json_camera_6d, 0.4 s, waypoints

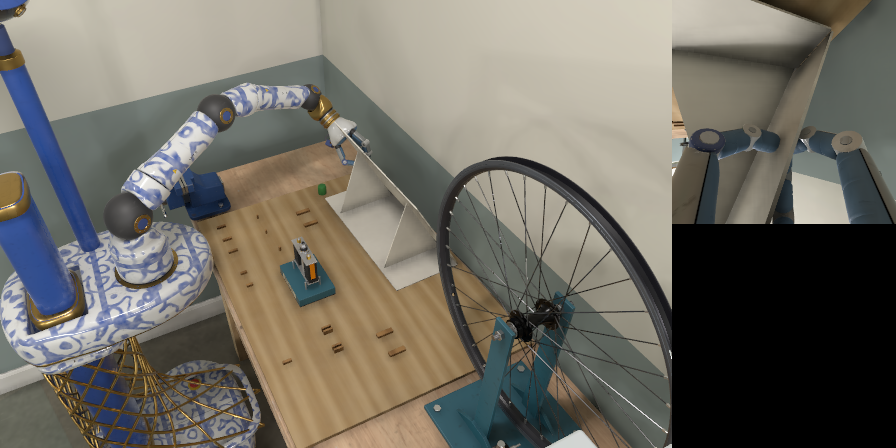R 94 -189 1712, 69 73 5, 73 -69 -2, 0, tips 0 -13 132, 5 2 132, -5 2 132. Base. Camera 1140, -4 -75 -66
{"arm": {"position": [0.094, -0.189, 1.712], "rotation": [-0.019, -0.056, 0.998, 0.727, -0.686, -0.024], "gripper": 0.000, "thumb": [0.000, -0.013, 0.132], "index": [0.005, 0.002, 0.132], "middle": [-0.005, 0.002, 0.132]}, "base": [0.000, 0.000, 0.000]}

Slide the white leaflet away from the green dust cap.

{"arm": {"position": [0.123, -0.154, 1.667], "rotation": [-0.016, -0.052, 0.999, 0.735, -0.678, -0.023], "gripper": 0.001, "thumb": [0.000, -0.002, 0.124], "index": [-0.010, -0.006, 0.119], "middle": [0.011, -0.006, 0.119]}, "base": [0.000, 0.000, 0.000]}
